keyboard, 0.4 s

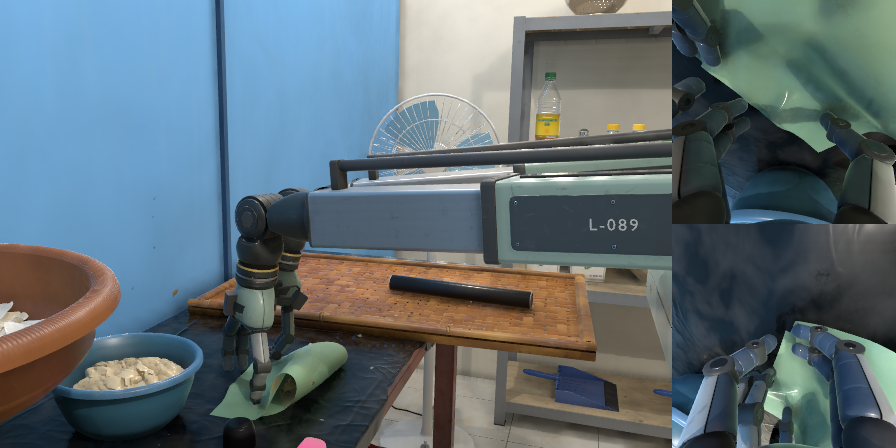R -131 394 984, -27 96 -4, 95 28 15, 16, tips 0 -17 145, 12 17 147, -12 16 146. L -133 393 885, -14 99 6, 43 12 -90, 79, tips 0 49 145, 12 -48 147, -12 -47 147. Camera 415, 0 18 98, 100 0 0

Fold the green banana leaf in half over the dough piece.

R> z4 index 0 -1 -1 L> d3 f3 w2 k3 e4 l1 z3
